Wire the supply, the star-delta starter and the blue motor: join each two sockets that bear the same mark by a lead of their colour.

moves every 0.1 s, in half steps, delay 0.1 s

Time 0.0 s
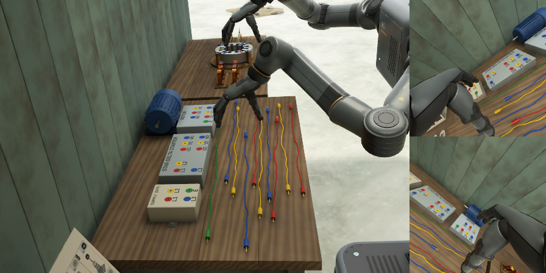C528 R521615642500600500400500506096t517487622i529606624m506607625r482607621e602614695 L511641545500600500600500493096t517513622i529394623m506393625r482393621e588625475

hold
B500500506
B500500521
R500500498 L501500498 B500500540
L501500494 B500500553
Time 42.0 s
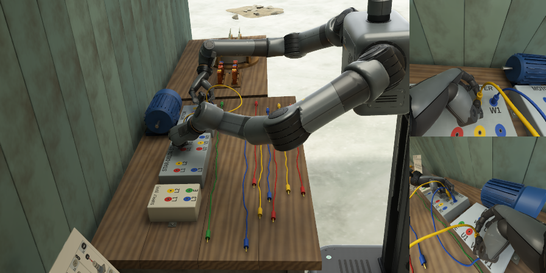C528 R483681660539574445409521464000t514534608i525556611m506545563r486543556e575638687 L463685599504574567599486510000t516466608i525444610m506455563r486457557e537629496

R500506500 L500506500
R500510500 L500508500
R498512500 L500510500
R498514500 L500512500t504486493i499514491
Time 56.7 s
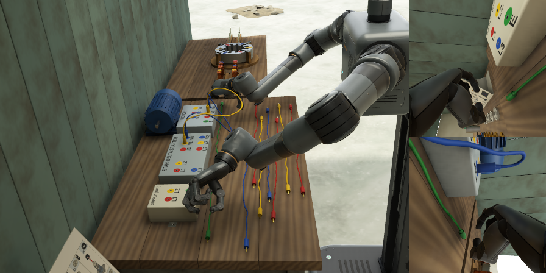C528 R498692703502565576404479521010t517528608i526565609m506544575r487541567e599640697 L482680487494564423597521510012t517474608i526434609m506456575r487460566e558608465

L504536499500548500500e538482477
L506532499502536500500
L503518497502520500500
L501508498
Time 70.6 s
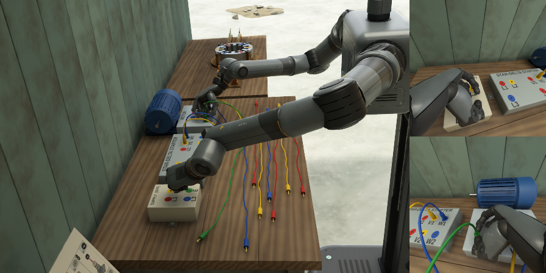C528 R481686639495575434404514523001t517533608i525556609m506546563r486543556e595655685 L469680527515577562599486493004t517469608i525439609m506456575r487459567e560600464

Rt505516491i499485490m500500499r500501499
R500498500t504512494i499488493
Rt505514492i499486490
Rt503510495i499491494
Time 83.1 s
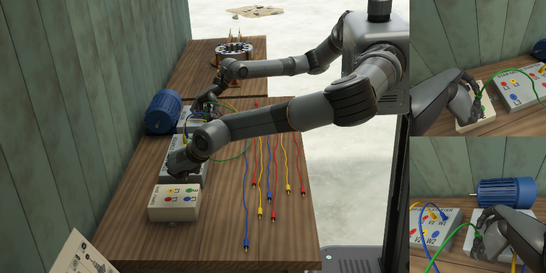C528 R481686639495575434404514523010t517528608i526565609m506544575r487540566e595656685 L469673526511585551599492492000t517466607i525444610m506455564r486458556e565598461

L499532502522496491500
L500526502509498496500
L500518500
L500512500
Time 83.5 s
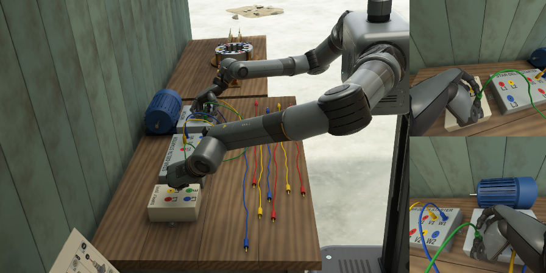C528 R481686639495575434404514523010t517528608i526565609m506544575r487540566e595656685 L469679527515577562599487492000t517466607i525444610m506455564r486458556e562603462

hold
hold
hold
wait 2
L502498500502500500500
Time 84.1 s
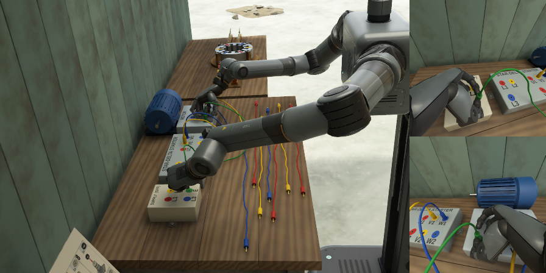C528 R481686639496575434404514523010t517528608i526565609m506544575r487540566e595656685 L469680527515577562599486493000t517466607i525444610m506455564r486458556e562604463

hold
hold
hold
L500506500504500499500
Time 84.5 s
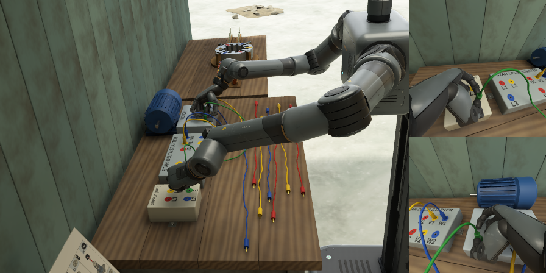C528 R481686639496575434404514523010t517528608i526565609m506544575r487540566e595656685 L469680527515576563599486492000t517466607i525444610m506455564r486458556e562604462

L500510500507498496500
L500510500507498496500
L500508500506500499500
L500508502504500499500t503490496i499512492
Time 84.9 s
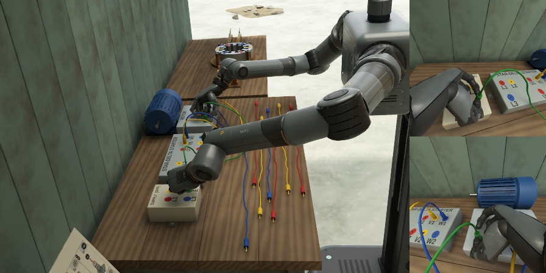C528 R481686639496575434404514523010t517528608i526565609m506544575r487540566e595656685 L469682527516573566599485493000t517466607i525444610m506455564r486458556e562606462

L500508500
L500508500
L500508500
hold
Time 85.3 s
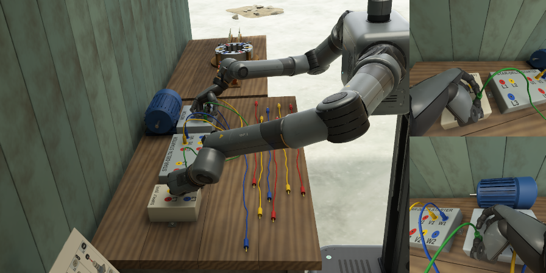C528 R481686639496575434404514523010t517528608i526565609m506544575r487540566e595656685 L469683527517572567598484492000t517466607i525444610m506455564r486458556e561607463

hold
hold
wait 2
L501504496
L501508494
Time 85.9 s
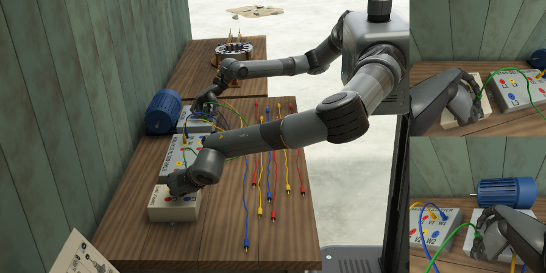C528 R481686639496575434404514523010t517528608i526565609m506544575r487540566e595656685 L469684527517572567599485492001t517466607i525444610m506455564r486458556e561608463

L501510496t503489495i499513491
L501512498t504486494i499515489
L502514500t504484492i499517487
L500512500t504482490i498519485
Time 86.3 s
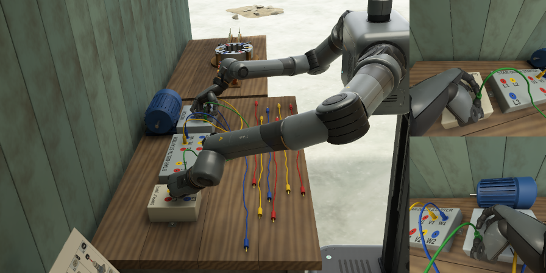C528 R481686639495575434404514523010t517528608i526565609m506544575r487540566e595656685 L469685527516572567599485492001t517466607i525443609m506455564r486458556e561609463

R500500498 L501508498t505479489i499521483
Lt505477487i498522481
hold
hold
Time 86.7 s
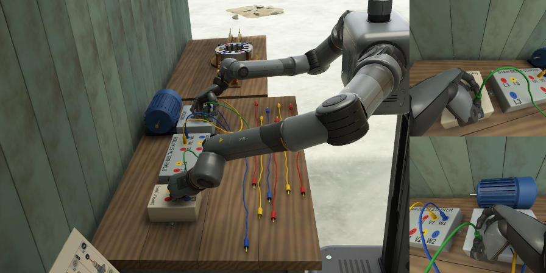C528 R481686639496575434404514523010t517528608i526565609m506544575r487540566e595656685 L469686527516572567599485492001t517466607i525443609m506455564r486458556e561609463

L500504498t503488495i499513492
L500500498t501500500i500501500
L500492498496500501500t500501500i500499500
L502482500494500501500t500502500i500498500
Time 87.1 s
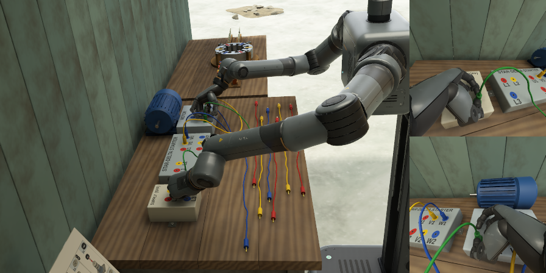C528 R481686639496575434404514523010t517528608i526565609m506544575r487540566e595656685 L469686526516573567599485492001t517467607i525443610m506455564r486458556e561608463

L500474502493500504500t500502500i500498500
R500500502 L501476504493500504500t500503500i500498500e502474500
L500484502t500501500i500498500m500500501r500500501e497478503
L500496500498500500500i500497499m500501505r500501505e500494500
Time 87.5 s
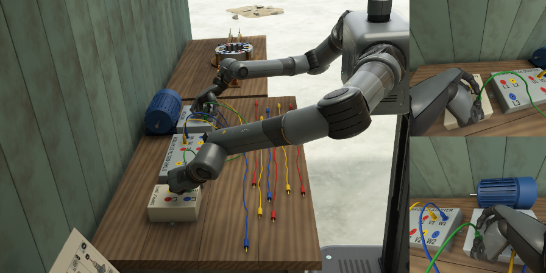C528 R481686639496575434404514523010t517528608i526565609m506544575r487540566e595656685 L469681527515576563599486493004t517469607i525441610m506455564r486458556e562604462

Lt500499500i500498499m500502507e500500500
Lm500501507r500501505
Lm500500506r500501505
Lr500501505
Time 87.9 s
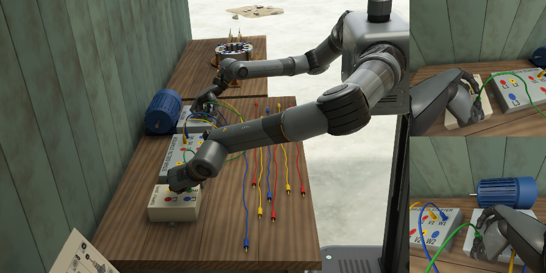C528 R481686639496575434404514523010t517528608i526565609m506544575r487540566e595656685 L469681526515577563599486493005t517469607i525438609m506457570r487459561e561603463

Lm500500503
hold
Lm500500501r500500501
hold
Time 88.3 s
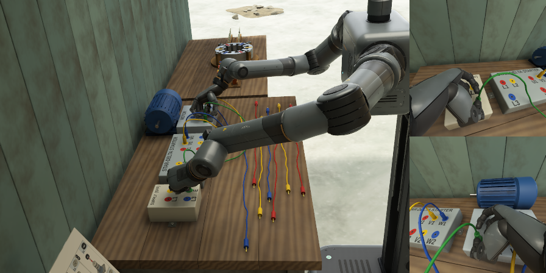C528 R481686639495575434404514523010t517528608i526565609m506544575r487540566e595656685 L469681527515577563599486493005t517469607i525438609m506457575r487460566e561603463

hold
Lt500496500i499504500
L500502498t500495500i499505500
hold
L500504500t500497500i499505500
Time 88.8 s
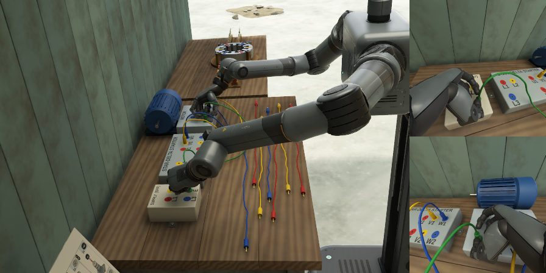C528 R481686639495575434404514523010t517528608i526565609m506544575r487540566e595656685 L469681526515577563599486493000t517465607i525442609m506457575r487460567e561603463

L500514500t501497498i500505497
L500528500t503486492i499515490m500500497r500500498
L502534500t505476484i498522482r500500497
L502532500t505472481i498523481m500500497
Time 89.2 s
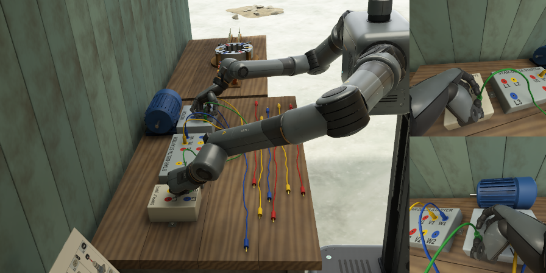C528 R481686639495575434404514523010t517528608i526565609m506544575r487540566e595656685 L469684526514577563599487493000t517467608i525444608m506456573r487460566e561605463

Lt506471481i498524481m500500497r500500497
L502514501t507471480m500500497r500500497
Lm500500497
Lt509471479m500500497r500500497
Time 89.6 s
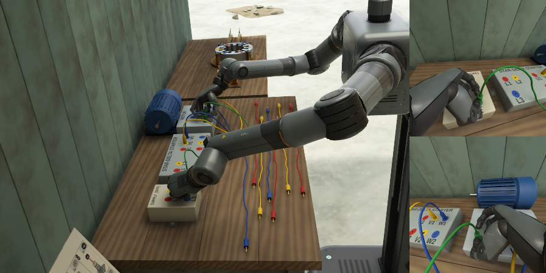C528 R481686639496575434404514523010t517528608i526565609m506544575r487540566e595656685 L469686526514577563599487493000t514466609i525445608m506456569r487460561e560606463

hold
L502508500t506479487i499517489
L502504500t502495498i500504498m500500501r500500501
L500498500t500501500i500499500r500500502
L500490500t500502500
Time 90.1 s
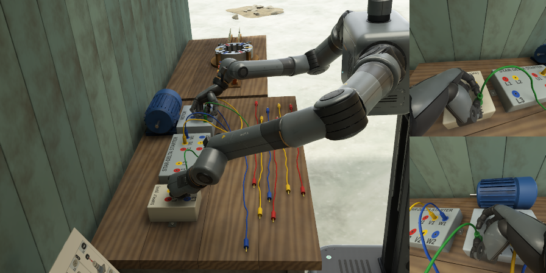C528 R481686639496575434404514523010t517528608i526565609m506544575r487540566e595656685 L469686526515577563599487493000t514466609i525445608m506456568r487460560e560606463

L502480501t500503500i500497500m500500501
R502500500 L502474501t500503500i500497500
L502476500t500504500i500496500
Li500498500m500500501r500500501
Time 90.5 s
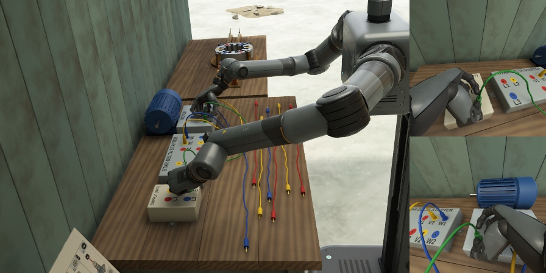C528 R481686639495575434404514523010t517528608i526565609m506544575r487540566e595656685 L469682526515577563599486493004t514469609i525442608m506456569r487460561e561604463

Lt502500499i500498500m500500503r500500503
L500500500t503499499i500499501m500500504r500500504
Lt503498499m500500504
Lm500500503r500500502
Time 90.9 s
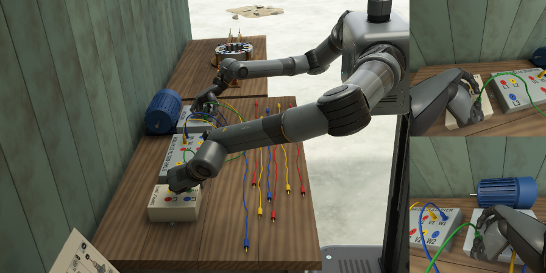C528 R481686639496575434404514523010t517528608i526565609m506544575r487540566e595656685 L469681526515577563599486493006t516470608i525439609m506457572r487460565e562603463

Lt501498500i500502500r500500502
L500502500t500495500i499505500
L500504500t500495500
L500504500i499505500
L500504500t501502500
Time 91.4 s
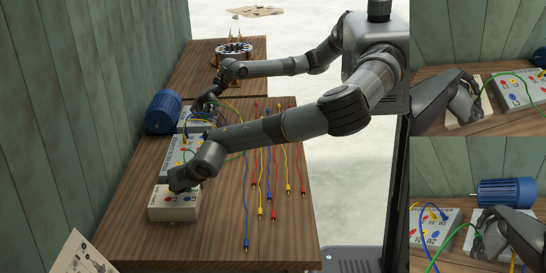C528 R481686639496575434404514523010t517528608i526565609m506544575r487540566e595656685 L469681526515577563599486493000t517466608i525443609m506457574r487460567e562604463

L500514502t501493496i499508495m500500499r500500499
L500526500t504481489i499517487m500500497r500500497
L502530500t505472482i498524479
L504534501m500500497r500500497
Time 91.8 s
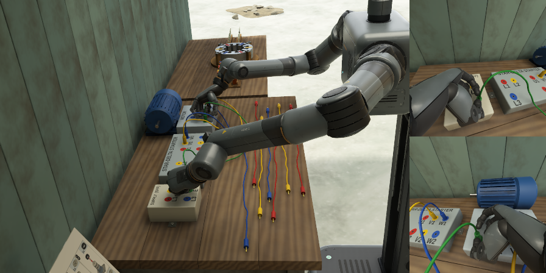C528 R481686639496575434404514523010t517528608i526565609m506544575r487540566e595656685 L469683526514577563599487494000t517467608i525444609m506457573r487460566e561605463

L502526501t506470480m500500497r500500497
Li498524481m500500497r500500497
L502512501m500500497r500500497
hold
